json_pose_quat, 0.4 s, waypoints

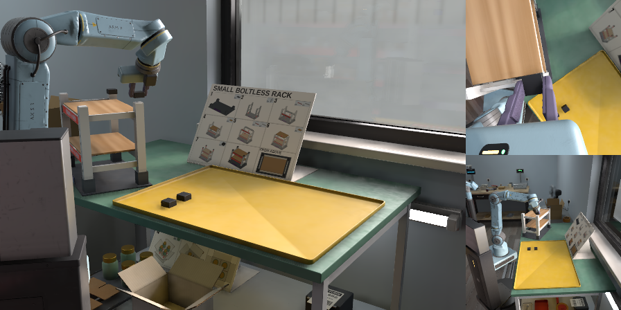R 352 -275 288, 55 17 -82, 31 -95 1, 29. Base. Camera -1157 -288 492, 95 -16 -26, -17 -99 0
{"arm": {"position": [0.352, -0.275, 0.288], "rotation": [0.044, -0.941, -0.152, -0.298], "gripper": 0.029}, "base": [0.000, 0.000, 0.000]}

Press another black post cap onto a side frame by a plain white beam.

{"arm": {"position": [0.352, -0.275, 0.285], "gripper": 0.020}}
